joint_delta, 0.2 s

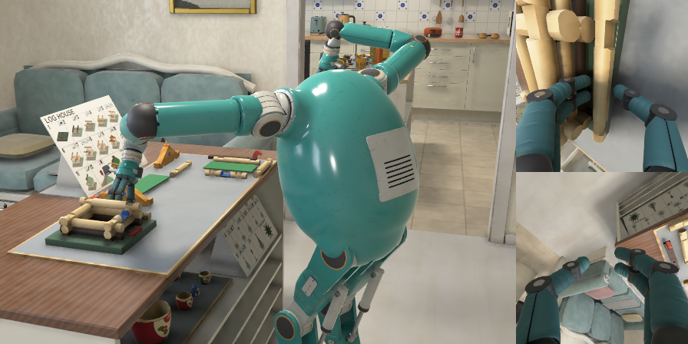R joints 117 111 -75 123 101 -92 -51, 405 -399 285, 27 -12 -95, 1 99 -12, 32, tips 0 -25 145, 12 24 147, -12 24 147. L joints 56 92 -54 107 -107 101 -25, 354 535 46, -29 47 -83, 45 -70 -55, 30, tips 0 24 146, 12 -23 147, -12 -23 147. Torso joints 435. Base. Camera -1111 1311 669, 71 -64 -30, -67 -74 -1

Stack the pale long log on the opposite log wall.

R500500500500500500500499t500500500i500500500m500500500 L500500500501500500500494t500494500i500505500m500505500
